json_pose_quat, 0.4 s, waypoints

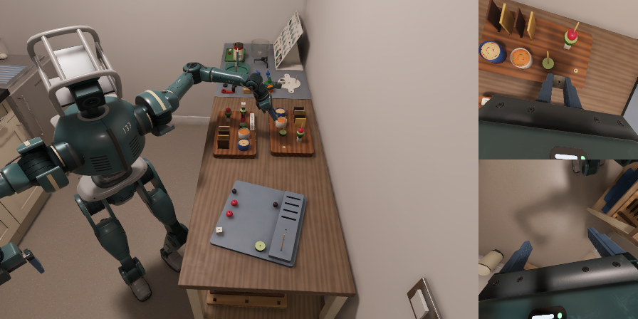R 333 -417 233, 0 0 -100, 0 100 0, 110. L 258 709 162, 36 35 -86, 69 -72 0, 20. Base. Camera 976 -233 1011, -51 50 -70, 70 72 0
{"right": {"position": [0.333, -0.417, 0.233], "rotation": [0.000, 0.000, -1.000, 0.000], "gripper": 0.110}, "left": {"position": [0.258, 0.709, 0.162], "rotation": [0.097, -0.896, -0.361, -0.241], "gripper": 0.020}, "base": [0.000, 0.000, 0.000]}

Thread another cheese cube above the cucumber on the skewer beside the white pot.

{"left": {"position": [0.254, 0.747, 0.164], "rotation": [0.099, -0.898, -0.356, -0.240], "gripper": 0.019}}
